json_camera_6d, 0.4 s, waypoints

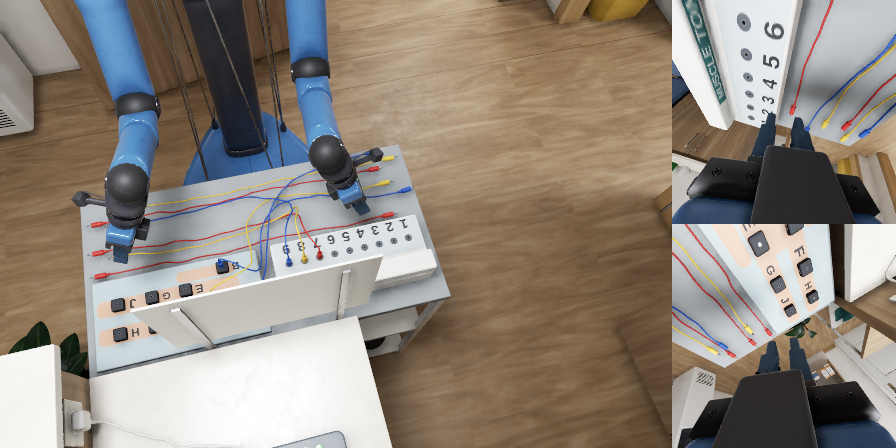R -457 61 1108, -34 61 72, 1 76 -64, 19. L 61 -48 1249, 36 44 83, -24 -81 53, 25. Base. Camera 1248, 3 -41 -91
{"right": {"position": [-0.457, 0.061, 1.108], "rotation": [0.941, 0.213, 0.261, 0.006, 0.764, -0.645], "gripper": 0.019}, "left": {"position": [0.061, -0.048, 1.249], "rotation": [-0.903, 0.389, 0.184, -0.241, -0.811, 0.533], "gripper": 0.025}, "base": [0.000, 0.000, 0.000]}

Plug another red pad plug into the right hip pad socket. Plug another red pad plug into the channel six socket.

{"right": {"position": [-0.513, 0.065, 1.167], "rotation": [0.775, 0.218, 0.593, 0.179, 0.825, -0.536], "gripper": 0.019}, "left": {"position": [0.078, -0.056, 1.289], "rotation": [-0.787, 0.363, 0.500, -0.089, -0.867, 0.490], "gripper": 0.025}, "base": [0.000, 0.000, 0.000]}
